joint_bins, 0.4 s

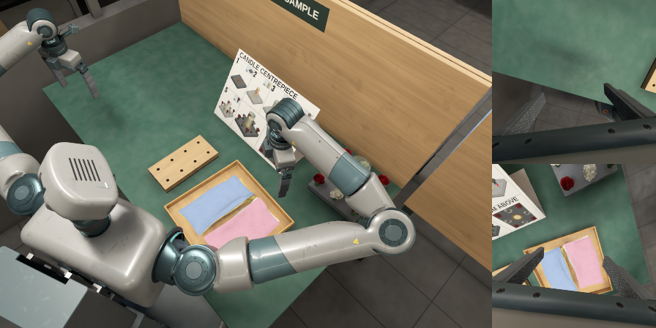R joints 110 61 -78 127 -64 106 -52, 423 -305 247, 1 -1 -100, -83 -55 0, 128. L joints 108 72 -82 108 -77 112 -142, 487 472 239, 0 0 -100, 0 -100 0, 128. Torso joints 595. Base. Camera -76 -408 1078, 50 20 -84, 39 -92 1

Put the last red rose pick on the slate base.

130 125 131 137 134 125 139 255 128 128 128 128 128 128 128 255 128 128 128 128
